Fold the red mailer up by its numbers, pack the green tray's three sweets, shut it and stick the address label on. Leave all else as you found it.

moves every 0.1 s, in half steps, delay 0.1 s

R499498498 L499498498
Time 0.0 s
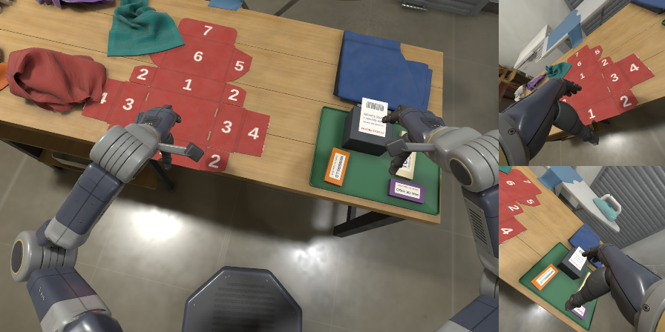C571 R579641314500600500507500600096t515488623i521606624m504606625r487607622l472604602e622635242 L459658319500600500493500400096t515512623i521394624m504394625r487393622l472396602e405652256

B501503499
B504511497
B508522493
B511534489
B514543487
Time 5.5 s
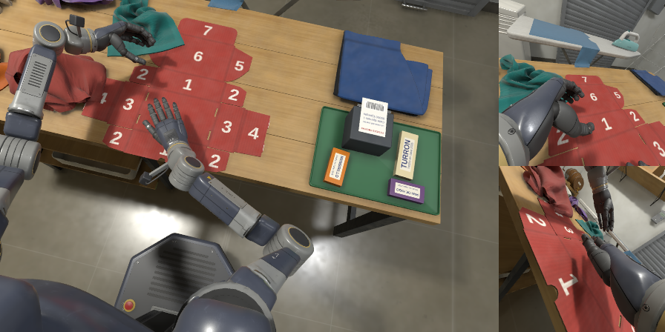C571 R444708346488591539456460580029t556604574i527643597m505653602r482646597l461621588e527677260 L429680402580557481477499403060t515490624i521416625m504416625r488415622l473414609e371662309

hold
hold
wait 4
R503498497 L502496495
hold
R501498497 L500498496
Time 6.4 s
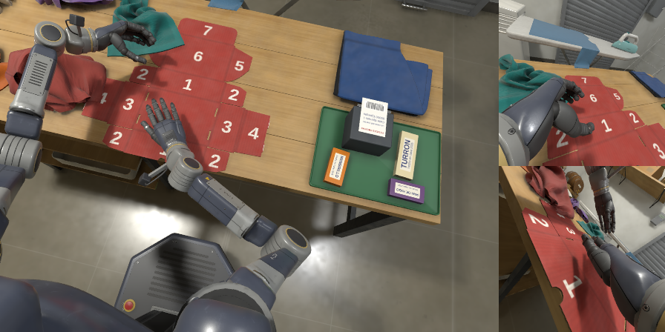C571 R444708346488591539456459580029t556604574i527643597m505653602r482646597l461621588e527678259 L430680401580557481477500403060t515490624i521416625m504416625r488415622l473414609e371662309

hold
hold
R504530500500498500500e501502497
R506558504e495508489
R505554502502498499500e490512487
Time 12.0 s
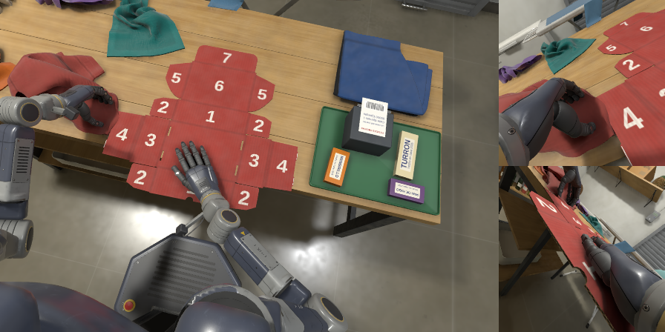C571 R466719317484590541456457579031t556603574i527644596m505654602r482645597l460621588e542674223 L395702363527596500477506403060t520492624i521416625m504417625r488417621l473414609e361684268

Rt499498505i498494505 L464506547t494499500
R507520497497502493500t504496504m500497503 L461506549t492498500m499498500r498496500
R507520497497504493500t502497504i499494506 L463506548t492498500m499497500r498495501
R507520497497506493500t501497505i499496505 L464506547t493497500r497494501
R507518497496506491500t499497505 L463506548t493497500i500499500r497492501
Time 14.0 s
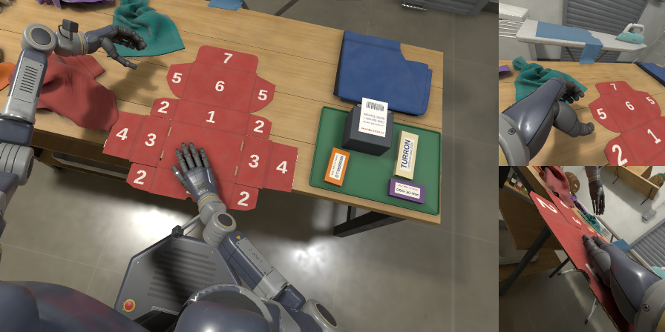C571 R465719316486590542459456580029t553604575i526643597m504653602r482645597l461621588e539676219 L426680399577562482477500403060t515490624i521416625m504415625r487415622l472413609e369663307

R510520498t499498503 L526496512498498490500
Rt498499503i501494506 L508496503498498496500
L502498499499500498500
Rt499498503m500498503
Rt498499503
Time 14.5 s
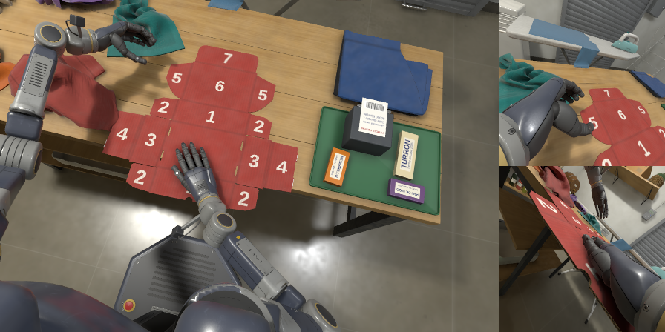C571 R465719316486590542459456580029t553604574i527644597m505653602r482645597l461621588e539676219 L430680401580557481478500403060t515490624i521416625m504415625r487415622l472413609e371662309

hold
Rt499498503m500499501
Rt498499503m500498502
Rm499499501 L500502500
Rt499498503m499498502
Rt497499503
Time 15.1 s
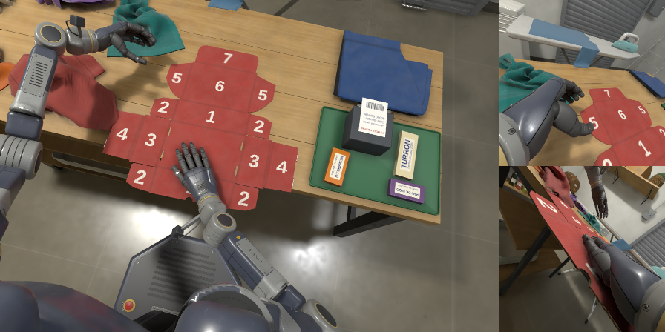C571 R465719316487590542459456580029t553604574i527644597m504654602r482645597l460621588e539676219 L430680401580557481478500403060t515490624i521416625m504415625r487415622l472413609e372662309

Rt498499503
Rt499498504m499497502
Rt498498504 L496500491503500505500t500496500i500504500m500504500r500504500l500504500e487502495
Rt498499503 L480504472506500517500t501494500m500502500
Rm500496504 L465510452508500527500t500499500i500501500r500501500l500502500
Rm500497504 L459512444509500533500t500494500i500504500m500502500r500501500l500501500
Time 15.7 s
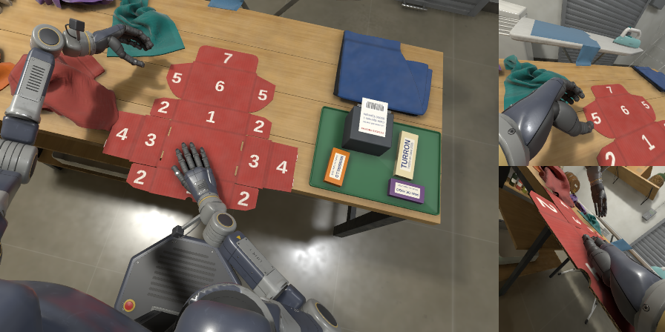C571 R465719316486590542459456580029t553604574i527644597m504653601r482645597l460621587e539676220 L425681396573567484478501402053t515486625i521419625m504417625r487418622l472417609e366665304

Rt497499503 L460512441509500533500t500501500i500501500m500501500
Ri501493507 L461512443509500533500m500502500
L461512443509500533500t500502500
Rm500497503l499503496 L461512445509500533500e473514460
Rt498499503 L461512445509500533500
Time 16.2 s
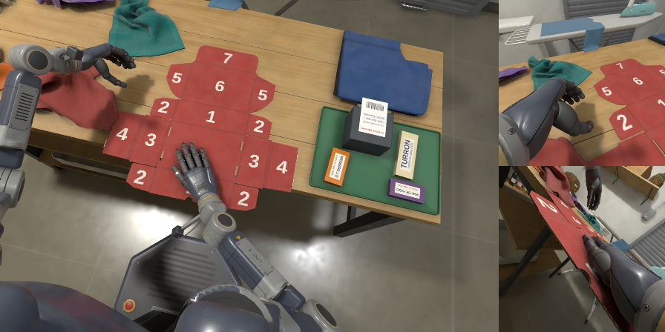C571 R465719316487590542459456580029t553604574i527643597m504653602r482645597l460622587e539676220 L413686381548587491479502402052t515487625i521420625m504420625r487419622l472417609e358672292

Rl500502498 L461514443509500533500
Rm500497504l500501498 L462514442507500534500
Rt497499503l500502498 L463514444507502534500
Rl500499500 L465518448508502532500
Rm500498503l500499501 L468526455507500525500e499520454
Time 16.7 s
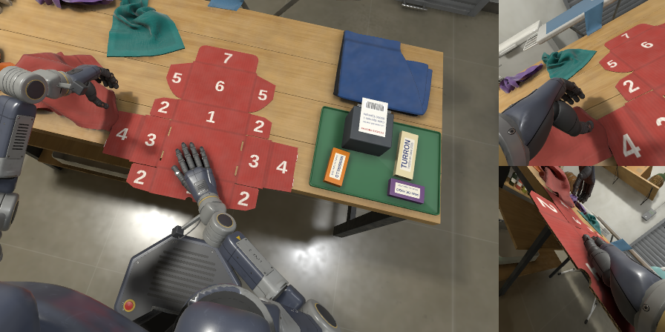C571 R465719316487590542459456580029t553604574i527643597m504653602r482645597l460624584e539676219 L402691366519598499478503403052t515487625i521420625m504420625r487419622l472417609e356677279

L477530464504500518500
Rm500498502 L485536476
Rm500495505 L490540483
Rm500496504 L491542486
Rm500498502 L493538490
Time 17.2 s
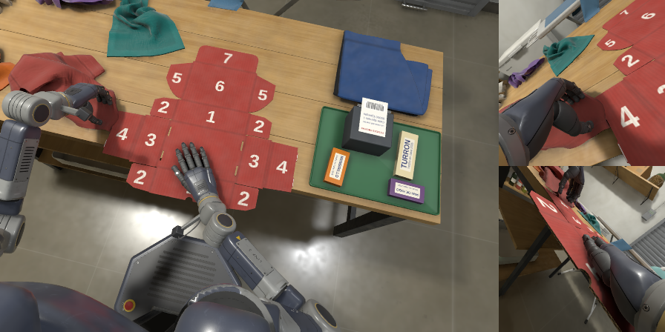C571 R465719316487590542459456580029t553604574i527643597m504653602r482645597l460623585e539676220 L397701359511599501478503403052t515487625i521420625m504420625r487419622l472417609e359683268

Rt498499503 L497522495
Ri501493508 L498512496499500503500t499499500i500502500m500502500r500502500l500503500
L500512500t499496500i500505500m500505500r500505500l500506500
Rt497499504 Lr500505500l500506500
Ri501494507 Li500505500m500505500r500505500l500506500
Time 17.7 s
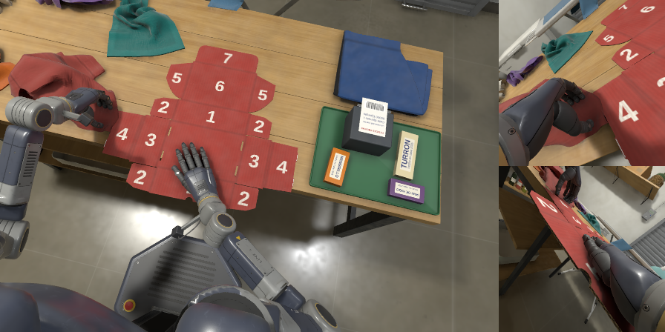C571 R465719316487590542459456580029t553605574i527644597m504654602r482645597l460623585e539676220 L397702359510599501478503403046t516484624i521424625m504423625r487422622l472423609e360684267

Rt496499503i502494506m501497503 Lt499496500i500505500m500505500r500506500l500506500
Rt498498503i502494507 Lt499496500i500505500m500505500r500506499l500506500
Ri501493507 Li500505500m500505500r500506499l500506500
Rt496499503i501494506 Lt499500500i500505500m500505500r500506500l500505500
Li500505500m500505500l500505500
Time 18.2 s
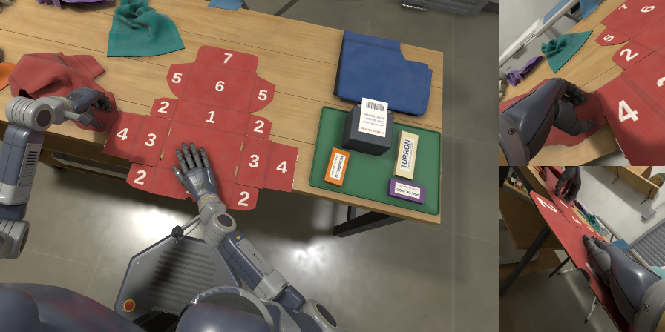C571 R465719316487590542459456580029t552605574i527644597m505653602r482645597l460623585e539676220 L397702359510599501478503403039t516484624i521431625m504429625r487431621l473432609e360684267

Rt497499503 Li500505500m500505500r500505500l500505500
Ri501493507 Li500505500m500504500r500506500l500505500
Rm500498503 Li500505500m500504500r500505500l500505500
Ri501492507 Li500506500m500504500r500505500l500504500
Li500506499m500504500r500506500l500504500
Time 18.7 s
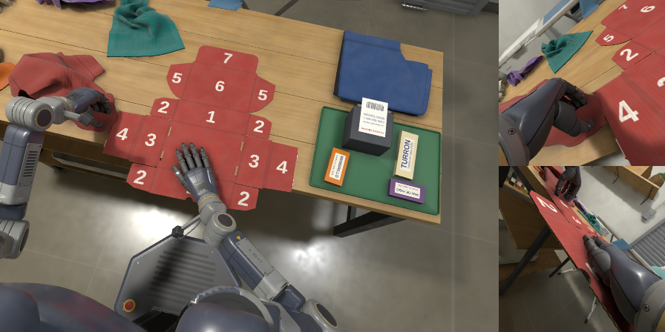C571 R465719316487590542459456580029t552605574i527644596m505654602r482645597l460623585e539676220 L397702359510599501478503403033t516485624i521438626m504435625r487439622l473439609e360684267

Ri501493508m500498502 Li500506499m500504500r500506500l500504500
Ri501493507 Li500506500m500504501r500506500l500504500
Ri500492508 Lm500504500r500506500l500505500
Rm499497503 Li500505500m500504500r500506500l500505500
Ri500492509 Li500507499m500504500r500506499l500505500
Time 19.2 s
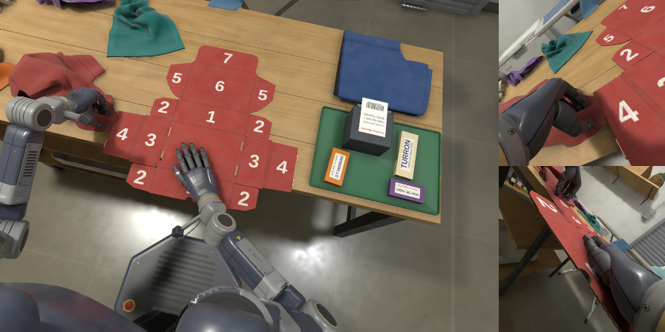C571 R465719316487590542459456580029t552605574i527643596m504654602r482645597l460623585e539676220 L397702359510599501477503403026t516485624i521445626m504442625r487448622l472446609e360684267

Li500507499m500504500r500505499l500505500
Li500506498m500504500
Lm500504500
Li500503499m500504501
Ri501492508m500498503 Lm500504501
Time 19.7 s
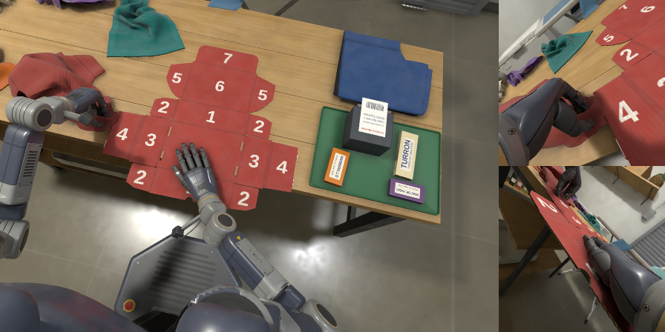C571 R465719316487590542459456580029t552605574i527644597m504653602r482645597l460623585e539676220 L397702359510599501477503403020t516485624i521451625m504448625r487453621l473451609e360684267

Lm500504500
Lt499489500i499500500m500499500
Rt498500503 Lt500473496i499507497m500503498
Rm500497503 Lt502460489i498515493m501507496
Rt496500502 Lt504458483i497520489m501511495
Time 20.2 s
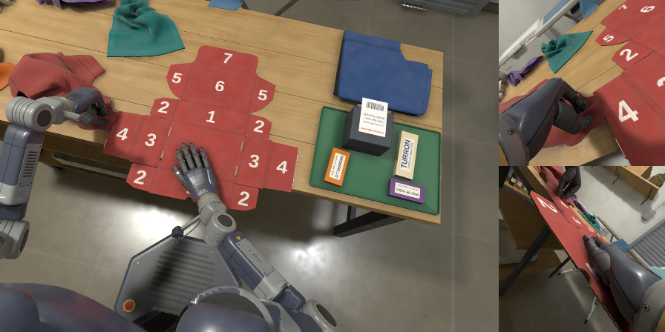C571 R465719316487590542459456580028t552605575i527643597m504653602r482645597l460623585e539676220 L397702359510599501478503403001t516469623i521453624m505452624r487453621l473451609e360684267

Rt498499502 Li497520489m501511495
Rt498498503m500498502 Lt504466484m500511495
Rt501498503i500492508 Lt504466484m501511495
Rt502497503 Lt504465484
L493506503
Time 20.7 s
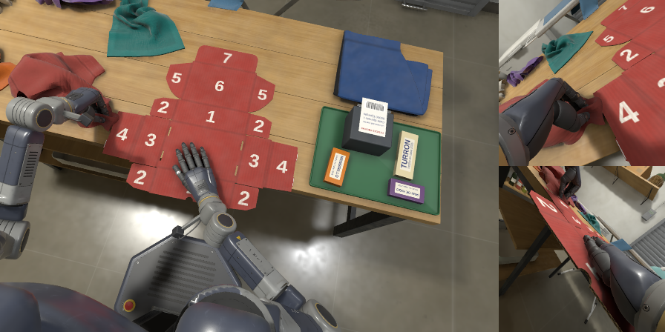C571 R465719316487590542459456580028t551605575i527643597m505653602r482645597l460623585e539676220 L397702359510599502477504403000t515468623i521453624m503454624r487453621l473451609e361684267

Rt500498502 L484500509
Rt499499502 L479496516t504464483
L472494521
Rt499499502 L469494528
Rt498500502 L462494533
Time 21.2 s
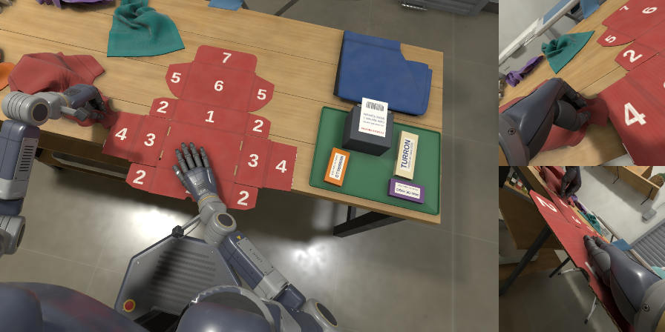C571 R465719316487590542459457580029t550605574i528644596m505654602r482645597l460623585e539676220 L394701363511599500477503403000t517467623i521452625m503455624r487453621l473451609e358682270

L465496534
Ri497491509 L463496535t502465483e477478522
Rm499497503 L463496535
Rt500498503 L461496535
Rt501498503i497491509 L462496537
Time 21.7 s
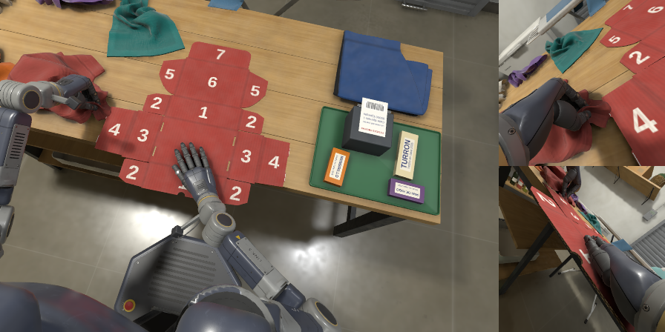C571 R465719316487590542459457580028t549606574i528644596m505654601r482645597l460623585e539676220 L388701370511599500477502403000t519466623i521452625m503456624r487453621l473451609e353677275

L462496537
Rt502497503i496490510 L467500533
Rm498497504 L470504525
Rt501498503 L475506518
hold
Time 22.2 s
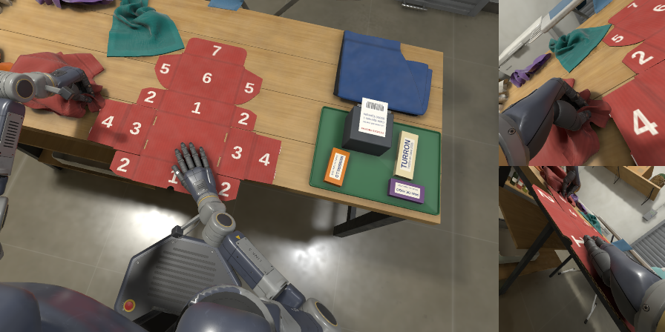C571 R465719316487590542459457580029t551605574i527644596m504654601r482645597l460623585e539676220 L383702376511599500477503403000t519466623i521452625m503456624r487453621l473452609e352675279

hold
Rt501498502m499497503 L485502507
hold
Rt500498502i497490511m499496503
Rt501498502i497489511m499496504
Rt500499502
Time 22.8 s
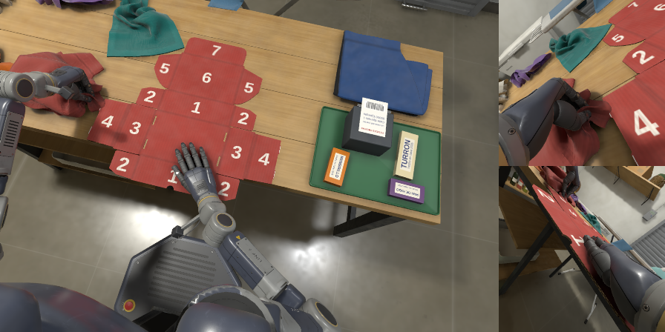C571 R465719316487590542459457580029t551605574i527644596m504653601r482645597l460623585e539676220 L383702376511599500477503403000t519466623i521452625m503456624r487453621l473452609e352675279

Ri497490510m500495505 L498500510
Ri497489510 L510498513
Rt499499502 L519496513
Rm500495506 L526494512
Ri498489511 L529494511
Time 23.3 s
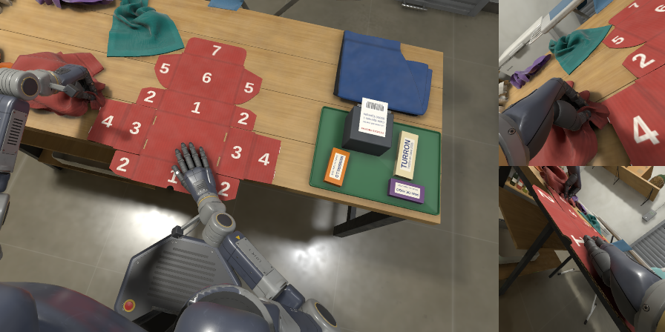C571 R465719316487590542459456580028t550605575i526643597m503653602r482645597l460623585e539676220 L386701378510599500478503403000t519466623i521452625m503456624r487453621l473452609e352674282

Ri498489511 L531496510
Rm501497504 L531496510
Rt500500501 L530496508
L528498507
Rm501497503 L528500507
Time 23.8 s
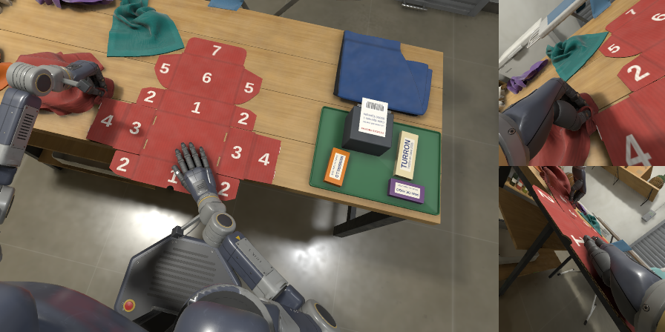C571 R465719316487589543459456580028t551605575i526643597m503653603r482645597l460623585e539676219 L394700381510599501478503403000t519466623i521452625m503456624r487453621l473451609e355673286

Rt500499501m502498502 L527500510m502508496
Rt499500501 L523498511
Ri500490510m502497503 L519498513
Rt499500500m502497503 L514500516e499488518
Rt501499501m503497503 L512500516
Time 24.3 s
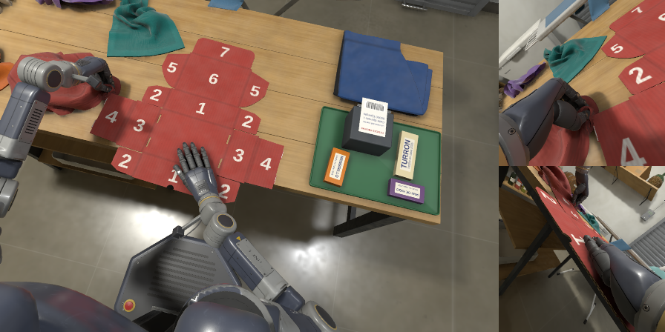C571 R466720316487589543460456580027t550606574i524643597m503653602r482645597l460623585e539676219 L398700384510599501477503403000t519466623i521452625m504455624r487453621l473451609e356671290

Rt502498501i502489511 L510500517
Rt500499501 L508498518
L508500518
Rt499500501i502490510m503498503 L505500511
Rt498500501i503490510
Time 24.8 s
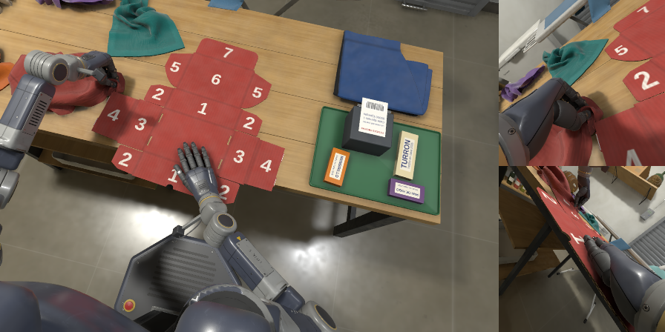C571 R466719316487589543460456580028t551605574i525643597m504653602r482645597l460623585e539676219 L400700389510599501477503403000t519466623i521452625m505456624r487453621l473451609e357669294

hold
Ri503489510m503498502
Rm503499501 L500500500
Ri504489510m503498501 L496500500
Rm502498502 L475498503
Ri504489511m502497503 L449498504
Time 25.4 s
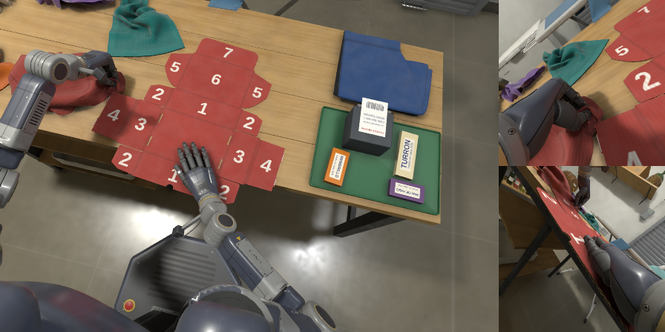C571 R466720316487589543460456580028t550605574i526643597m505654601r482645597l460623585e539676219 L399700389510599501477503403000t519466623i521452625m505456624r487453621l473451609e356669294

Rm501497503 L437498496
Ri504489511 L437500483
L440502470
R503516497m500497504 L446504463e480510461
R502500495i505489511m500496504 L455508465
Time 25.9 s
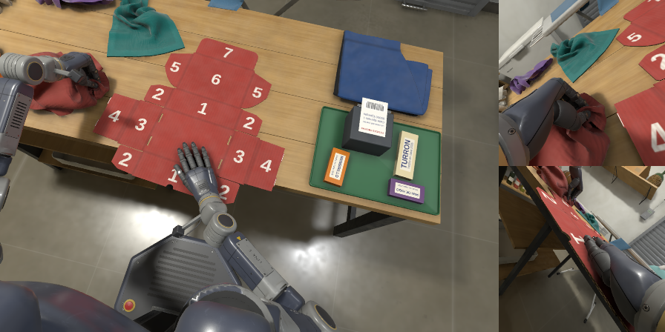C571 R466719316487590543460456580028t550605574i526643597m505653602r482645597l460623585e539676219 L382700384510599501478503403000t519465623i521451625m505456624r487453621l473451609e351671286

R501480497m500497504 L467512471
R484478512495500494500t502500501i504491509m500498502 L481510482t500477490i498511494m500499498r499493502l497492502
R462488528497502497500t505499500i502492507m499502498 Lt497502500i500484503m499483502r499481502l498481503
R451496538499504498500t506499499i501496503m499503497 Lt497522501i500471501m499465503r500468501l500466500
R451500542499504498500i501498501 Lt497529502i502464500m500464501r500468500l502471498
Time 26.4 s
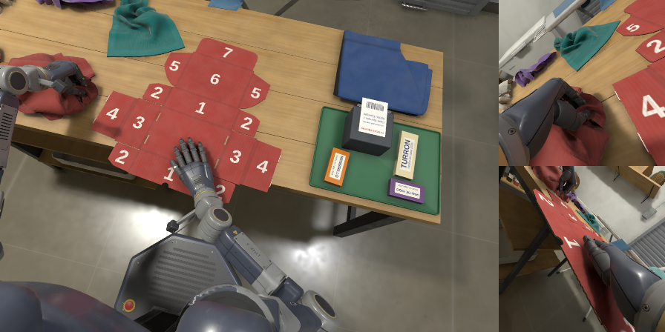C571 R461716320489591541461458582023t553605575i530634606m505651604r482645597l460623585e535680227 L378701380510599501478503403005t517464622i520443626m504445625r487443622l470438612e350672281

R462512533i500500499 Lt498525501i501477497m501475498r502474499l503478496
R476524520499502498500i500501499 Lt499516499i500491498m501484497r502481498l503486496
R491530509i499501499 Lt500509499m500494499r501486498l502493498
R498534501i499502499 L503500501m500501500l500501501
R502528499i499499501 L503474501t500501500i500501500m500500501r499499501l499506502
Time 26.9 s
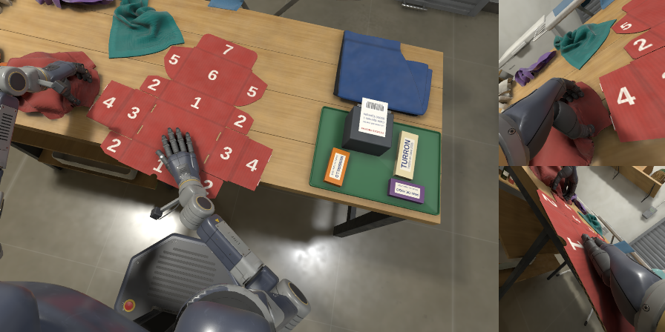C571 R453719327490590542462457582029t555604574i528642598m505653602r482645597l460623585e525685229 L377702380510599501478503403068t515496624i521415625m504411624r489409620l474408607e350672281

R506520499i500497503m500500499 L503444501t501488501i500505501m500502501r499509502l499508501
R524516489495494494500i500497503 L509432505498500496500t501478499i500510500m500503500r499511502
R545516477495488494500t501498502i500496504m500499501 L521436508497500493500t501474498i500512500m500506500r499509501l500503500
R555516470496486495500t501498503i500496505 L541452517494500483500t500505500i500495500m500502500r499500500l500498500
R555516466496490495500 L558470522493500470500t499514501r500497500e508482536
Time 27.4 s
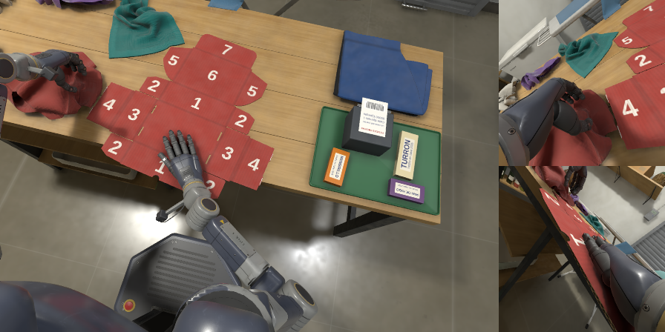C571 R457720324487590541458457580029t555605572i527645595m504655600r482645597l460623585e536679229 L380688382514599499478503403038t516474623i521426625m504417625r487418622l473417609e348667288

R549516462497494495500t501497504m500498503 L567484526490500465500
R542516463i499495506 L571488529490500465500l500498500
R529516473i499494507m500497504 L573490530492500464500
Rt502497504 L573492530492500464500
L573492530490500465500
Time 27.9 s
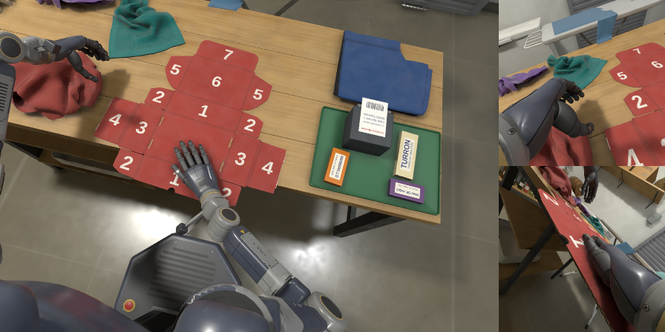C571 R466720317485590541454457578030t554605573i527645595m504655601r482645597l460623585e542674223 L402683390549587490478501402060t515491624i521416625m504416625r488415622l473413609e355665298

Rt503497504m500497503 L573492530490500465500
Rt502496505i499494507 L575492529491500467500
Rt503496505m500497503 L574494527493500466500
Ri499494507m500497503 L570494527493500466500
Ri499494506 L562494524493500470500
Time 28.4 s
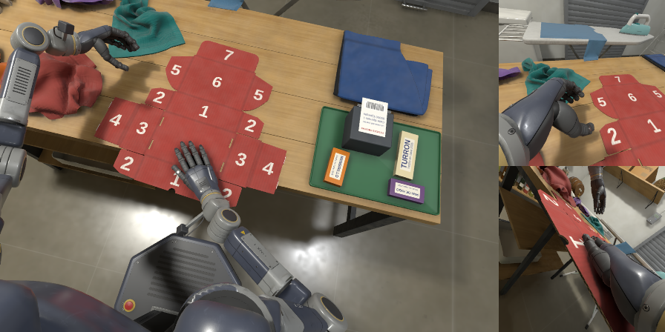C571 R466720317485590541454457578030t554605574i527645596m504654601r482645597l460623585e542674223 L421681398572568484478500403060t515491624i521416625m504416625r488415622l473413609e367663306

Rt504496504m500497503 L543496517495500480500
Rt504495504i499494506 L523498507498500490500
Rt504495505i499493507m500497504 L509498500
Rt505495505i499493508m500496504
Rt503496505i499493508 L499498498500498500500
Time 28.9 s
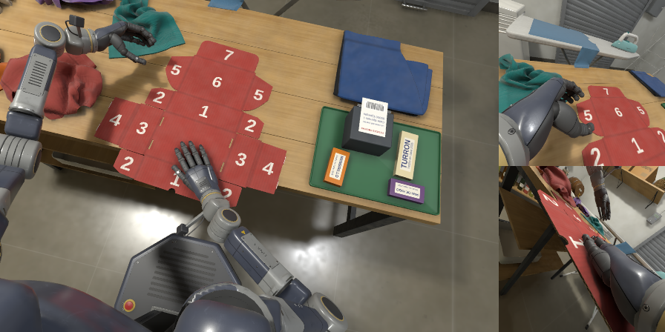C571 R466719317485590541455457578030t554604574i527644596m504654601r482645597l460623585e542674223 L429680401580557481477500403060t515491624i521416625m504416625r488415622l473413609e371662309

Rt504496504
Rt505495505i498493507m500496505
R511516495t505495504m500497504
R511500495i498492507m500496505
R509480496t505495505m500497503
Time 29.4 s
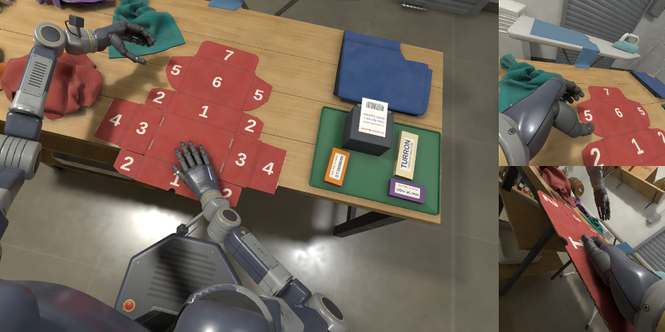C571 R466719317485590541454457578029t555603576i527642598m505652603r482645597l460623585e543673223 L429680401580557482478500402060t515491624i521416625m504416625r488415622l473413609e371662309

R501468502496502495500t504497503i499494506
R485464507497504499500t501500499i499495504m500502498
R470476516500508500500t497503497i500502498m500503497
R458492524502510499500t496504497i501505495m500503497
R458508524501510497500t497503497i501506495
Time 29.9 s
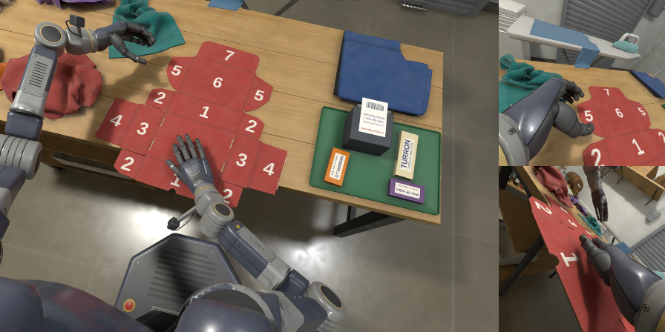C571 R461713321489591540458459581028t557602576i526638601m505653603r482645597l460623585e539677229 L429680401580557482478500402060t515491624i521416625m504416625r488415622l473413609e371663309

R465518520500508500500
R481526511t501500499i501503498
R495530503t499501500
R501530497i500501499
R501526497t499500500i500501498
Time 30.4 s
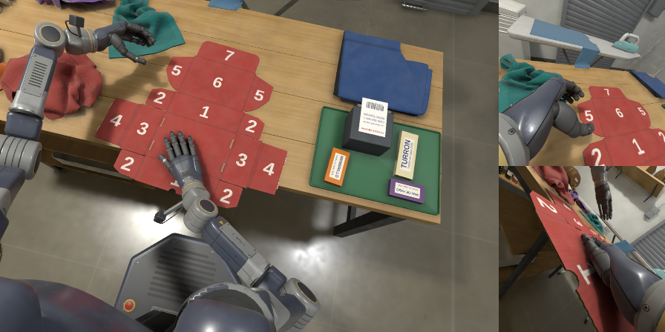C571 R456719324489591541461458582030t555605573i526645596m504654601r482645597l460623585e531682229 L429680401580557482478500402060t515491624i521416625m504416625r488415622l473413609e371662309

R503522497t501499501i500499501
R505518497t501499502
R520516491497496495500i501499501
R539516484497490495500t501498503i501498502m501498502
R547516478496488495500t501498503i501499501
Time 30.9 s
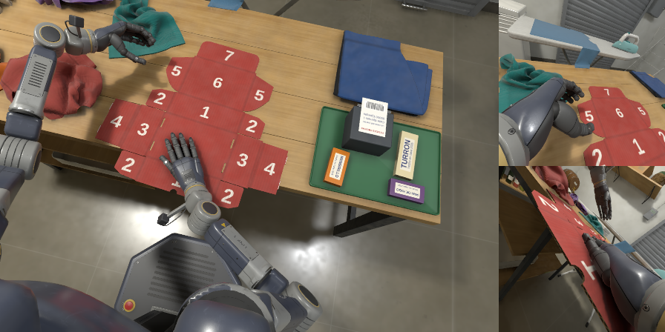C571 R458720323487590542458457580030t555605572i526645595m504655600r482645597l460623585e535680228 L429680401580557482478500402060t515491624i521416625m504416625r488415622l473413609e371662309

R548516476496490495500t502497503i501497502m501497503
R541516474t502497503i501498501
R535516475497498495500t501497504i501497502
R525516482i500498500m500497503
R516516488t500498504i500498501
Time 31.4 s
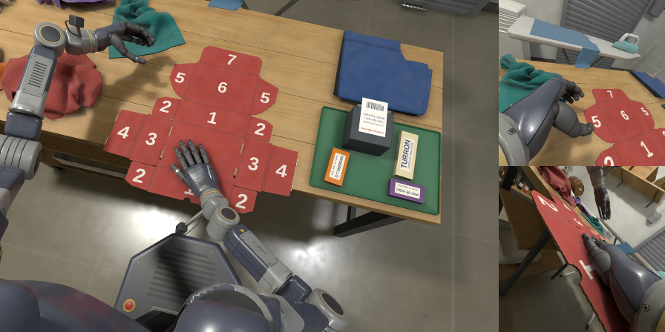C571 R466720317485590541455457578030t556604573i528645595m505654601r482645597l460623585e543673224 L429680401580557482478500402060t515491624i521416625m504416625r488415622l473413609e371662309

R512516492i500499499m499497504
Rt500497505i500499499
Ri500496503
Ri500498502m500496505
Ri500499502m500495505r501499501
Rt501496506i500499503r500499501e514488520
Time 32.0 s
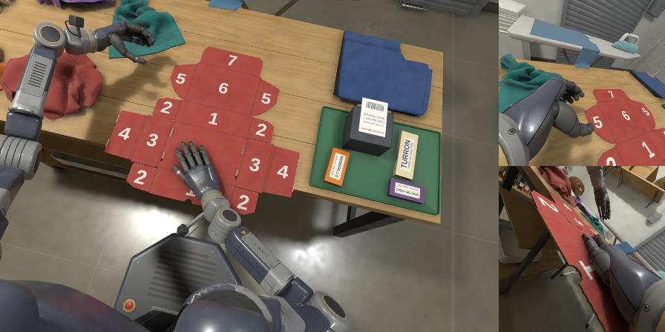C571 R466720317485590541455457578030t555605573i527644594m504655601r482645597l460623585e544673224 L429680401580557482478500402060t515491624i521416625m504416625r488415622l473413609e371662309

Rm500495505e527478538
Ri499498503e531472548
Ri499498503m500495506e531470552
Ri500499501e529466557
Ri500499502r501500501e527462563
